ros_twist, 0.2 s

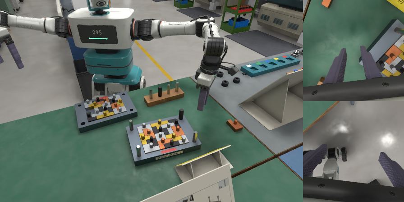R 360 -371 219, 0 0 -100, -26 -97 1, 128. L 435 534 112, 0 -1 -100, 93 -36 0, 34. Base. Camera 1080 416 638, -77 -12 -63, -14 99 -2

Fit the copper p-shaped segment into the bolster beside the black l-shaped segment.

right_twist: {linear: {x: 0.000, y: 0.000, z: 0.000}, angular: {x: 0.00, y: 0.00, z: 0.00}}
right_gripper: {position: 0.128}
left_twist: {linear: {x: 0.001, y: 0.270, z: -0.008}, angular: {x: -0.01, y: 0.01, z: 0.98}}
left_gripper: {position: 0.034}
cmd_vel: {linear: {x: 0.000, y: 0.000}, angular: {z: 0.00}}
